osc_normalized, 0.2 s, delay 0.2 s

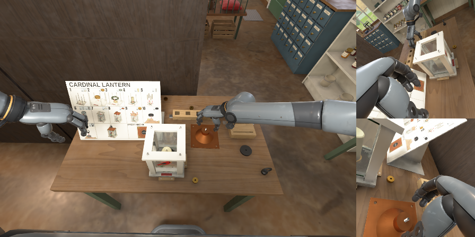R 576 -131 955, -2 0 -100, 53 85 -1, 62, tips 17 7 124, 27 86 125, 6 86 124, -13 40 66. L 385 331 1168, -1 1 -100, -50 87 1, 45, tips 17 -16 123, 26 -77 125, 6 -77 125, -13 -40 66. Base. Head 1 53. Camera 126 2 1599, 60 1 -80, 2 -100 0

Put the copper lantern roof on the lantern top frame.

[0.000, 0.000, 0.000, 0.000, 0.000, 0.000, -0.29, 0.000, 0.000, 0.000, 0.000, 0.000, 0.000, 0.000, 0.000, 0.000, 0.000, 0.000, 0.000, 0.000, 0.000, 0.000, 0.000, 0.000, 0.000, 0.07, 0.000, 0.000, 0.000, 0.000, 0.000, 0.000, 0.000, 0.000, 0.000, 0.000, 0.000, 0.000, 0.000, 0.000, 0.000, 0.000, 0.000]
